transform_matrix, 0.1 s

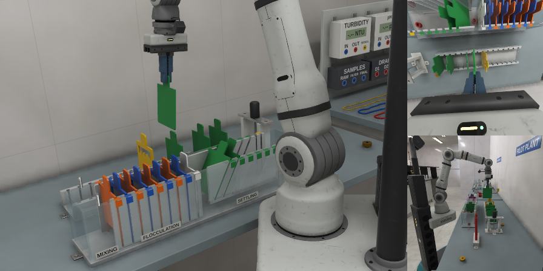R 422 -320 1125, 7 6 -100, 75 65 10, 3. Base. Camera 138 931 1422, 14 -93 -35, -99 -13 -7
matrix: -0.655 0.752 0.071 0.422 0.756 0.652 0.065 -0.320 0.002 0.096 -0.995 1.125; gripper: 0.003
base: 0.000 0.000 0.000

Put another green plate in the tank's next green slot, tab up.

matrix: -0.652 0.746 0.138 0.364 0.758 0.639 0.131 -0.320 0.009 0.190 -0.982 1.123; gripper: 0.000
